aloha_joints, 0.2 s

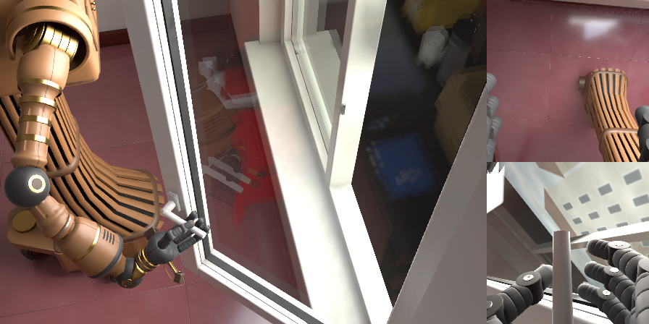R joints -47 66 72 -120 -94 45, 346 -662 1122, 78 11 62, 50 48 -72, 27, tips 0 -21 143, 23 27 147, 0 23 146, -23 16 144. L joints -11 140 121 -49 56 -67, 435 370 1225, 0 0 -100, 0 -100 0, 126, tips 0 76 145, 23 -74 147, 0 -74 147, -23 -74 147. Torso joints 854. Camera 371 -1436 2415, 8 58 -81, 98 -17 -3
[-0.197, 2.451, 2.112, -0.852, 0.980, -1.165, 1.00, 0.000, 0.076, 0.145, 0.023, -0.074, 0.147, 0.000, -0.074, 0.147, -0.023, -0.074, 0.147, -0.819, 1.160, 1.263, -2.095, -1.643, 0.780, 0.21, 0.000, -0.021, 0.143, 0.023, 0.027, 0.147, 0.000, 0.023, 0.146, -0.023, 0.016, 0.144, 0.854]

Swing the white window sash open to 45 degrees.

[-0.197, 2.450, 2.111, -0.852, 0.981, -1.165, 1.00, 0.000, 0.076, 0.145, 0.023, -0.074, 0.147, 0.000, -0.074, 0.147, -0.023, -0.074, 0.147, -0.792, 1.133, 1.233, -2.125, -1.639, 0.803, 0.49, 0.000, -0.041, 0.144, 0.023, 0.039, 0.147, 0.000, 0.037, 0.147, -0.023, 0.036, 0.146, 0.854]
